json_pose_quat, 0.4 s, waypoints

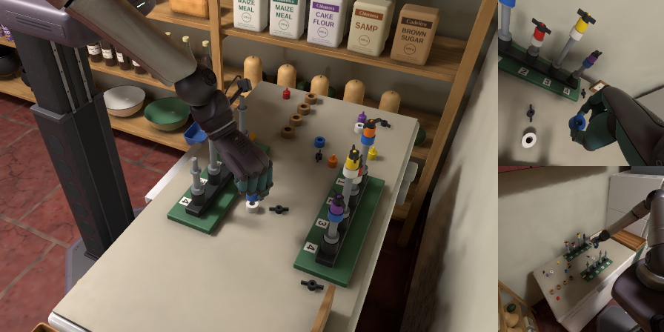R 580 -137 134, 3 -1 -100, 98 -18 3, 10, tips 15 29 124, 15 64 126, 7 44 68, -10 40 60, -21 40 55. Base. Camera 870 -681 739, -36 66 -66, 88 48 0
{"arm": {"position": [0.580, -0.137, 0.134], "rotation": [0.012, 0.768, 0.640, 0.010], "gripper": 0.010, "thumb": [0.015, 0.029, 0.124], "index": [0.015, 0.064, 0.126], "middle": [0.007, 0.044, 0.068], "ring": [-0.010, 0.040, 0.060], "little": [-0.021, 0.040, 0.055]}, "base": [0.000, 0.000, 0.000]}

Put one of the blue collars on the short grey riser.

{"arm": {"position": [0.496, -0.142, 0.211], "rotation": [0.010, 0.855, 0.518, 0.008], "gripper": 0.000, "thumb": [0.016, 0.040, 0.121], "index": [0.017, 0.053, 0.122], "middle": [0.007, 0.044, 0.064], "ring": [-0.010, 0.041, 0.058], "little": [-0.021, 0.041, 0.052]}, "base": [-0.001, 0.000, 0.000]}
